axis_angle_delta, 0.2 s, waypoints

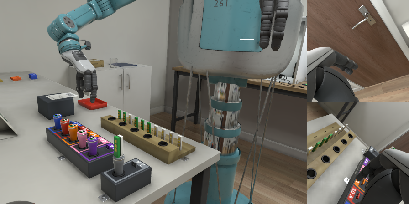R 392 -378 124, 0 0 -100, 40 92 0, 32, tips 15 16 125, 15 83 126, 6 44 74. L 464 92 310, 0 0 -100, -100 0 0, 96, tips 15 12 123, 21 -106 124, 4 -106 125. Base. Camera 947 70 313, -89 -36 -28, -39 92 4

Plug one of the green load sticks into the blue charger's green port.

right position: -1.3 0.5 0.0; rotation: 0.86 0.37 0.35 0.3; gripper: 2.0; thumb: 0.0 0.8 0.0; index: 0.0 -1.1 0.0; middle: 0.0 0.0 0.0
left position: 0.0 0.0 0.0
base: 0.0 0.0 0.0
